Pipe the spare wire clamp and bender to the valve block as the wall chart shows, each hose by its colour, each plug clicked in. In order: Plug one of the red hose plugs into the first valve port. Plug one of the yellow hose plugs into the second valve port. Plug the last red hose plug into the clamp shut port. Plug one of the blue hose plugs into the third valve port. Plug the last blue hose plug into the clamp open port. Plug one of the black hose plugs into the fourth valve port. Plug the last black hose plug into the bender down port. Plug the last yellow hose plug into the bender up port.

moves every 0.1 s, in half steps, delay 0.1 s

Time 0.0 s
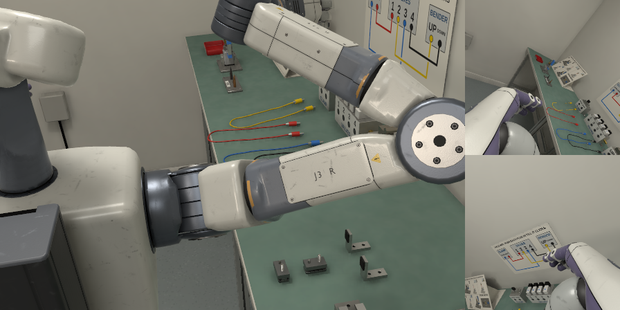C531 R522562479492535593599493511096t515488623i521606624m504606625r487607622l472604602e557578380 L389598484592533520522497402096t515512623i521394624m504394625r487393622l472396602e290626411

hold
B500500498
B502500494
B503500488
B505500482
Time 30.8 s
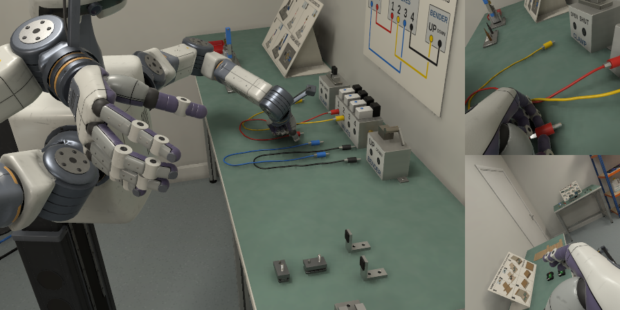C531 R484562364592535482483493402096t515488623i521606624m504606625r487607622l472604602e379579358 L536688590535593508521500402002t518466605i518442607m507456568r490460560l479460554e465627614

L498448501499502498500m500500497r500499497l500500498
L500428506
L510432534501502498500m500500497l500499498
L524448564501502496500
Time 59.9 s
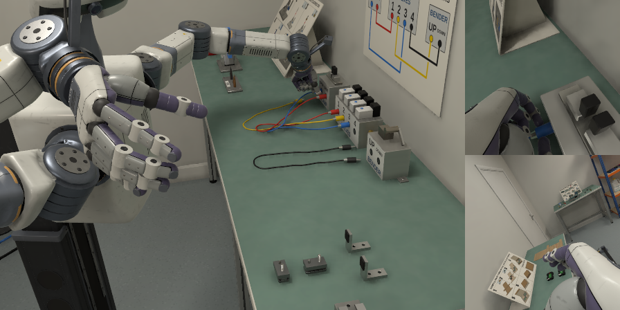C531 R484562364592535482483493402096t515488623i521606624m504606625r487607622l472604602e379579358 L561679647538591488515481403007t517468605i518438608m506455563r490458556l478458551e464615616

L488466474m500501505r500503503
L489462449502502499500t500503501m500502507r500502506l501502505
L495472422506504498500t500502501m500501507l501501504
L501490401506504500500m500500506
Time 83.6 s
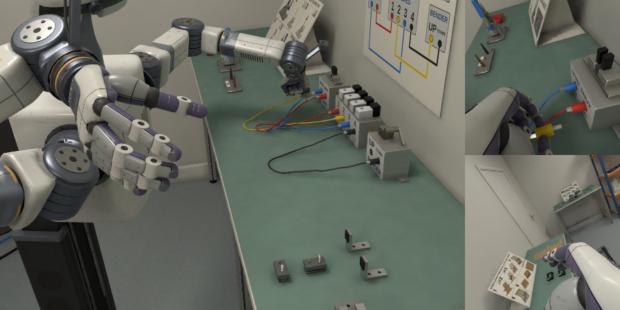C531 R484561364592535481483493402096t515488623i521606624m504606625r487607622l472604602e380578358 L550672621537593505531493405001t517466606i519443608m506456564r490460558l478459552e462613617

L525500390495506497500t501488494i502512493l500499499
L525502390496506499500t501491495i502510494m500499499r499499499
L525502390496508499500r499498499
L525500390495508497500
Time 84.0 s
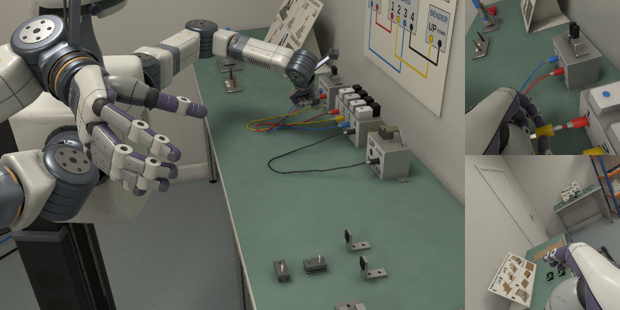C531 R484562364592535482483493402096t515488623i521606624m504606625r487607622l472604602e379579358 L555672598538592501527490404002t517466606i519443608m506455562r490459556l478458551e472615613

L526500392495506497500
L525500390496506499500e567506459
L525500390496508499500e568500454
L526500392495508497500
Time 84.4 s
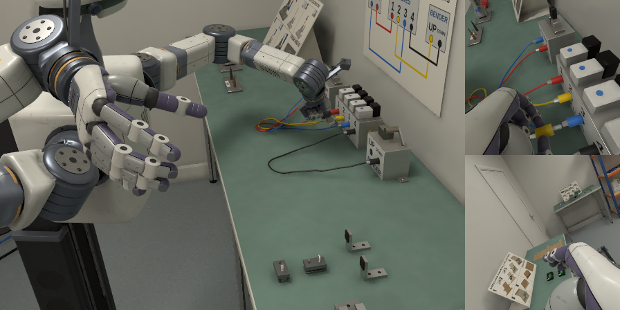C531 R484561364592535481483493402096t515488623i521606624m504606625r487607622l472604602e379578358 L560672572540592496522486403002t517466606i518442608m506455562r490457555l478458551e489616603

L525502390493506498500
L525500390493506498500
L524508399496506499500
L520522414498506499500e546512446
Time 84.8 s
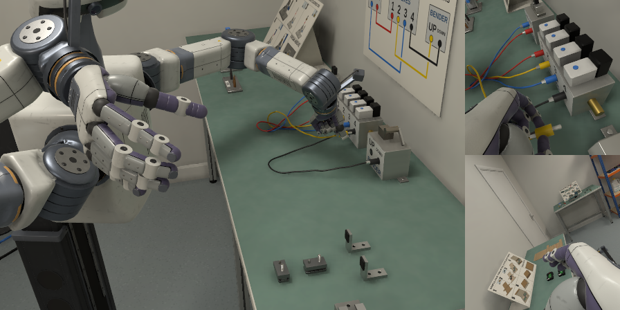C531 R484562364592535481483493402096t515488623i521606624m504606625r487607622l472604602e379578358 L566672550541591490517482403002t517466606i518442608m506455562r490457555l478458551e501619591

L515534441498504499500
L508536472
L503528495
hold
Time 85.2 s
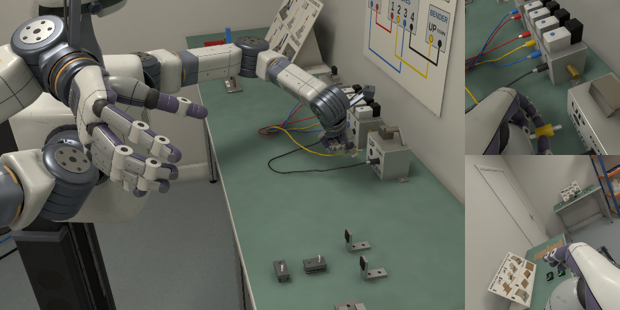C531 R484562364592535482483493402096t515488623i521606624m504606625r487607622l472604602e380578358 L568679539541591489515481403002t517466606i518442608m506455562r490457555l478458551e506622586

hold
hold
hold
L509500502501496502500t500491496i502511494m500500501
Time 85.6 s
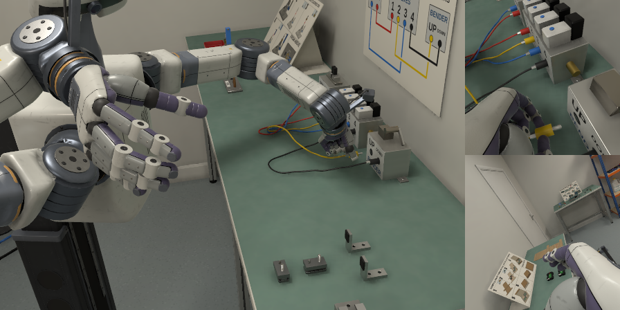C531 R484562364592535482483493402096t515488623i521606624m504606625r487607622l472604602e379578358 L568680540541590488515481403002t517466606i518442608m506455562r490457555l478458551e505622586

L517500501499492504500
L525500501499490504500
L528500502499490504500
L526500505
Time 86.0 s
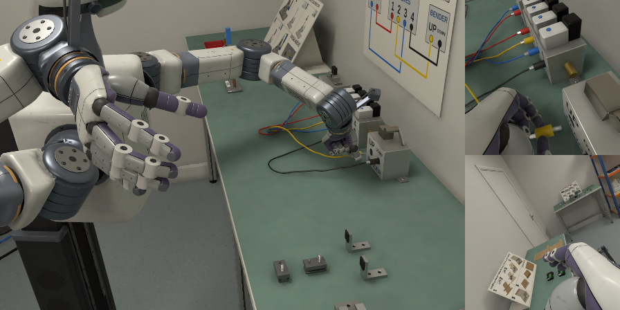C531 R484562364592535482483493402096t515488623i521606624m504606625r487607622l472604602e379578358 L571680540539591490519481404002t516466606i518442608m506455563r490457555l478458551e507622583

L522498504
L518498503
L515498500
L512500498t502488494i503513492
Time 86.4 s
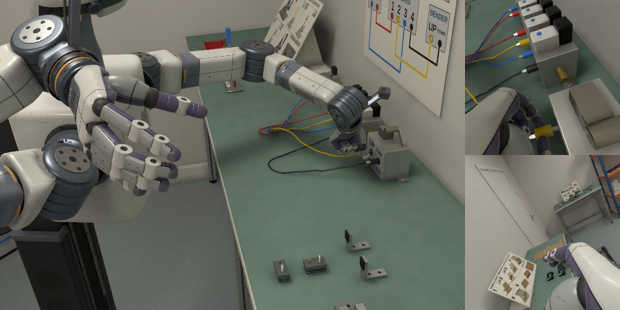C531 R484562364592535482483493402096t515488623i521606624m504606625r487607622l472604602e380578358 L575680541538592491522481404002t516466606i518442608m506455563r490457555l478458551e509622581

L512500498500500500500t502486493i503515491
L512500498t503484491i504517489
L514500498t503482490i504519487
L516500497t504481489i505520486
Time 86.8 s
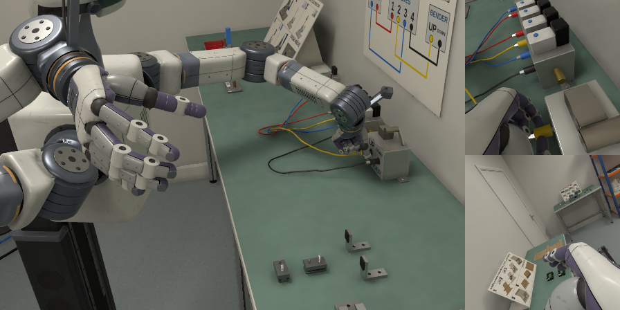C531 R484561364592535482483493402096t515488623i521606624m504606625r487607622l472604602e380578358 L577679541538592491523481404002t515465606i518442608m506455563r490457555l478458551e510623580

L516500499t504480488i505521485
L516500499
L516500499
L516500497
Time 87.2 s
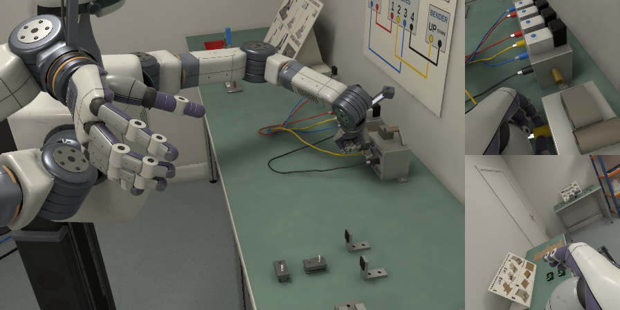C531 R484561364592535482483493402096t515488623i521606624m504606625r487607622l472604602e380578358 L578680541538592491523481405001t515465605i518442607m506455563r490457555l478458551e510623579

L516498499
L518500499
L518500499
hold
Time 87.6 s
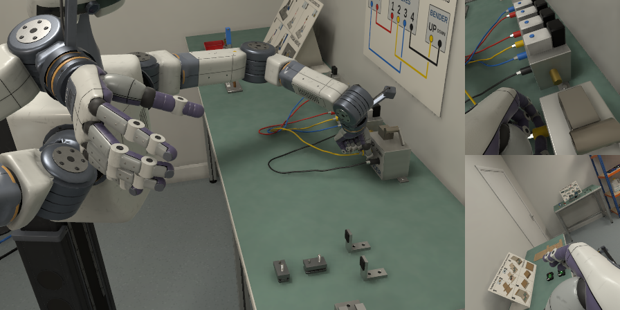C531 R483561364592534482483493402096t515488623i521606624m504606625r487607622l472604602e380578358 L578680541538592491523481405001t513464605i518442607m506455563r490457555l478458551e510623579

hold
L504500499e501492502
L493500498
L493500498
Lt505480488i504520487
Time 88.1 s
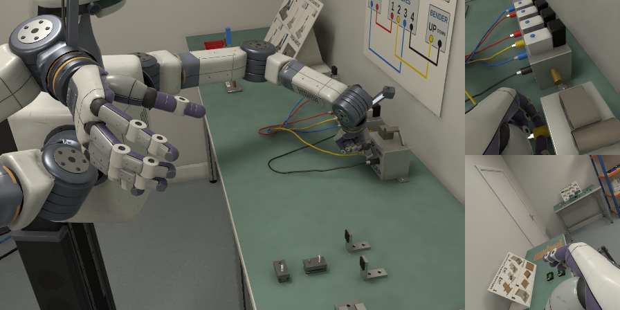C531 R484562364592535482483493402096t515488623i521606624m504606625r487607622l472604602e379579358 L578680541539592491523481405001t515465605i518442607m506455563r490457555l478458551e510622580

hold
hold
hold
Lt502489495i502511494
Lt499500500i500501500
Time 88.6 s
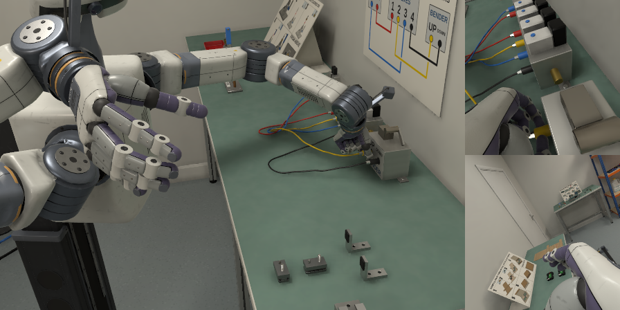C531 R484562364592535482483493402096t515488623i521606624m504606625r487607622l472604602e379579358 L578680541538592491523481404001t516465606i519442608m506455563r490457555l478458551e510622580

Lt500502500i500498500
Lt500504500i498497499
Lt500504500i500497499
Lt500503500i499498500
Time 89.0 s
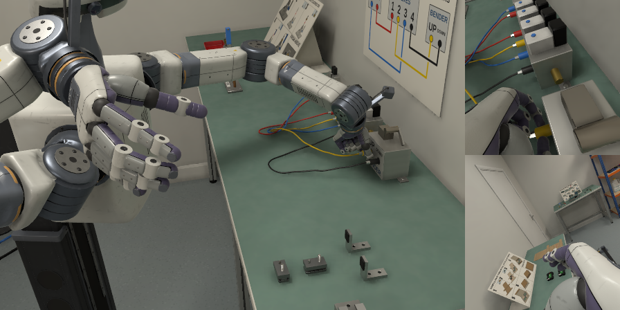C531 R484562364592535482483493402096t515488623i521606624m504606625r487607622l472604602e379579358 L577680541538592491522481404006t516468606i519439608m506455563r490457555l478458551e510622580

Lt499500500i499499500
hold
L498494499
L494482500t501500500i500499500m500501503r500502502l500502502
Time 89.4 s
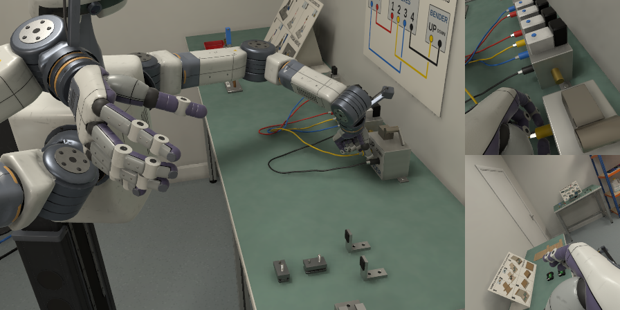C531 R484562364592535482483493402096t515488623i521606624m504606625r487607622l472604602e379579358 L577680541538592491522481404008t515469606i518438608m506455563r490457555l478458551e510622580

L485460498502500499500t501511501i499488500m500502507r500501504l500501503
L474438495504502499500t500513501i498487500m500502507r500502507l501503505
L462418491510504497500t500510500m500500507l501501505
L451408490518506497500t500505500m500500505l500500503e500456506
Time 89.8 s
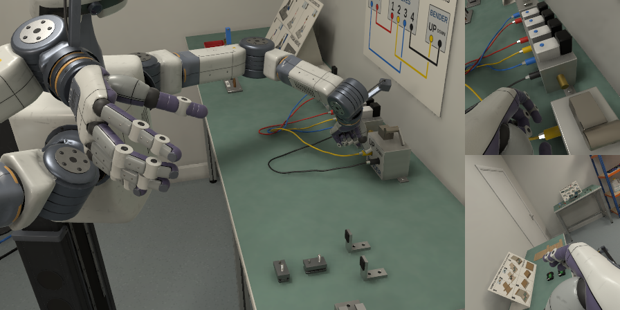C531 R484562364592535482483493402096t515488623i521606624m504606625r487607622l472604602e380579358 L573670540539592492521483404023t516479607i517426608m506457570r490459561l478460555e509618582

Re501502502 L446408487522506496500r500500502l500500503e501432502
L448416489522506496500r500500502e499406498
L458430492518506497500r500500502e498404492
L471454494512504498500r500500502l501500501e495422491
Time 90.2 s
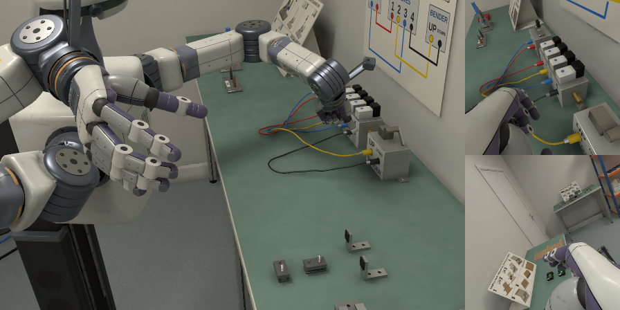C531 R484561364592535482483493402096t515488623i521606624m504606625r487607622l472604602e380578358 L563652539543590503517496401026t516482607i516424608m506457574r490460564l478461558e508601582

L484476496506502500500e496460495
L496490499e499484496
hold
hold
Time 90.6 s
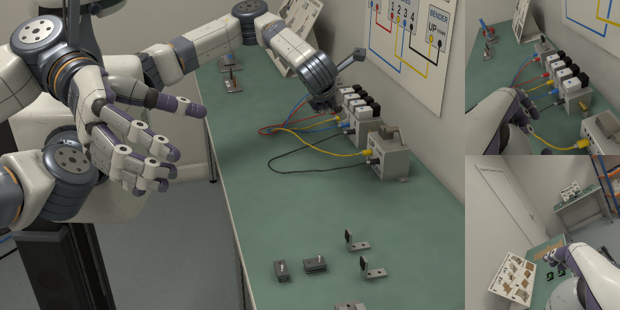C531 R484562364592535482483493402096t515488623i521606624m504606625r487607622l472604602e380579358 L560647538543590506515500401026t516482607i516424608m506457574r490460566l479461559e508596582

hold
hold
hold
hold
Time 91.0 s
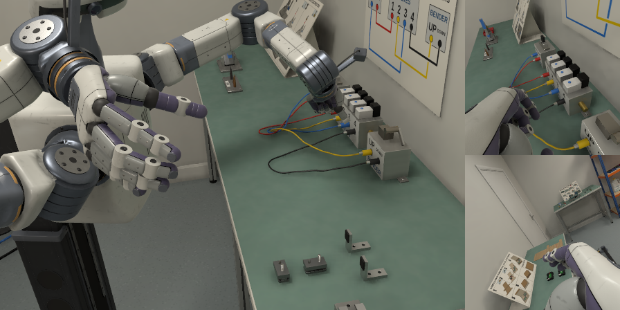C531 R484562364592535482483493402096t515488623i521606624m504606625r487607622l472604602e380579358 L560647538543590506515500401026t516482607i516424608m506457574r490460566l479461559e508596582

hold
hold
hold
hold
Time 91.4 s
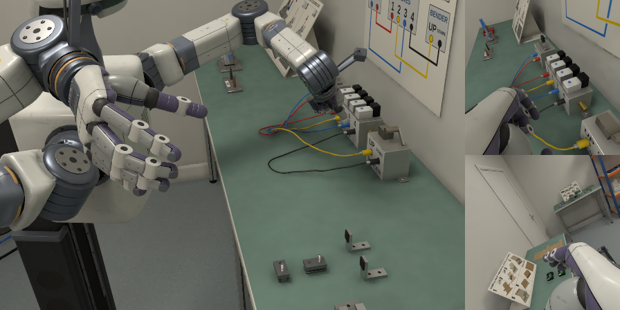C531 R484562364592535482483493402096t515488623i521606624m504606625r487607622l472604602e380579358 L560647538543590506515500401026t516482607i516424608m506457574r490460566l479461559e508596582

done
